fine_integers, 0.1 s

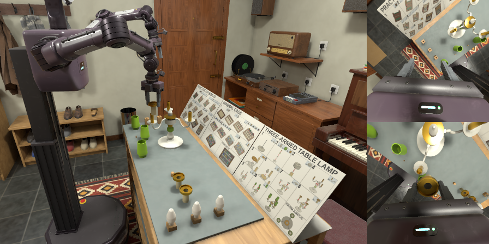R 475 -68 313, 0 0 -100, 83 -56 0, 54. L 530 363 491, 18 -11 -98, -53 -85 0, 70. Base. Camera 450 -1202 714, 15 90 -41, 99 -16 1
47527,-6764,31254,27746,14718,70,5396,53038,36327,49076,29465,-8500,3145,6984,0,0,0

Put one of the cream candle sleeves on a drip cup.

46609,-3971,32105,27783,14746,37,4434,53024,36316,49040,29469,-8503,3138,6984,-4,-2,3
